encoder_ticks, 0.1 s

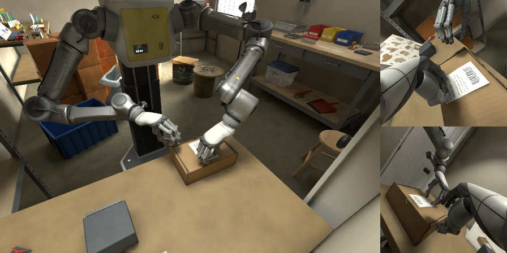R joints 12 46 -53 125 -26 -39 65, 532 -105 124, 53 29 -80, 69 39 60, 53, tips 13 16 134, 25 85 135, 6 86 135, -11 86 131. L joints 80 37 -91 87 111 -37 -39, 646 1 91, 1 0 -100, 0 100 0, 35, tips 14 -25 134, 25 -75 135, 6 -76 135, -11 -77 131. Torso joints 785. Base. Camera 1011 -331 618, -65 43 -63, 53 85 3
2183,2566,1448,3474,1755,1606,2790,53,13,16,134,25,85,135,6,86,135,-11,86,131,2957,2467,1015,3038,3310,1626,1607,35,14,-25,134,25,-75,135,6,-76,135,-11,-77,131,785,0,0,2048

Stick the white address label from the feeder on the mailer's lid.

2265,2631,1414,3414,1872,1726,2775,54,13,16,134,25,86,135,6,86,135,-11,86,131,2947,2462,1016,3027,3314,1624,1597,38,14,-25,134,26,-77,136,7,-81,138,-11,-77,131,784,0,0,2048
